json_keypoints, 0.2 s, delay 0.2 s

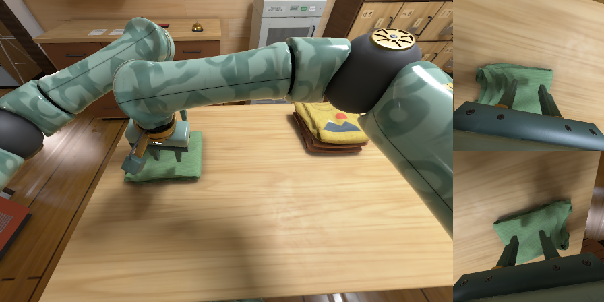R 470 147 90, 20 16 -97, -3 99 15, 42. L 600 151 91, 6 -1 -100, 4 -100 1, 42. Base. Head 0 50. Camera 213 0 417, 64 0 -77, 0 -100 0
{"right": {"points": [445.9, 128.4, 206.2, 470.8, 116.7, 85.4, 468.9, 177.8, 94.9]}, "left": {"points": [592.5, 151.8, 210.9, 601.2, 120.2, 91.4, 598.8, 182.1, 90.9]}, "base": [0.0, 0.0, 0.000], "head": [0.001, 0.873]}

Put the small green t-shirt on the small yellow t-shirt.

{"right": {"points": [455.3, 103.8, 205.5, 475.3, 76.9, 86.2, 473.6, 138.8, 88.0]}, "left": {"points": [604.5, 111.1, 208.6, 605.9, 78.9, 89.0, 603.9, 140.8, 88.3]}}
